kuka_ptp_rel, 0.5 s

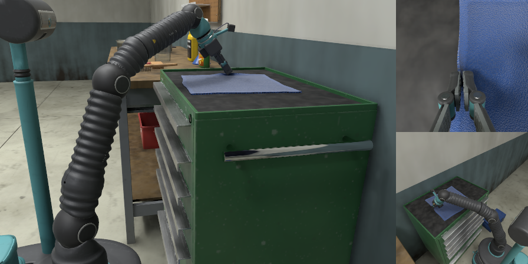R joints -37 16 52 -18 79 38, 595 320 987, 60 8 -80, -1 -99 -11, 2. Torso joints 144. Camera 215 -871 1161, 21 92 -32, 98 -22 1

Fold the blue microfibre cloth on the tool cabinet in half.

PTP_REL {A1 1.45, A2 -3.27, A3 4.56, A4 1.69, A5 -4.39, A6 -1.55}
GRIP(0.0)
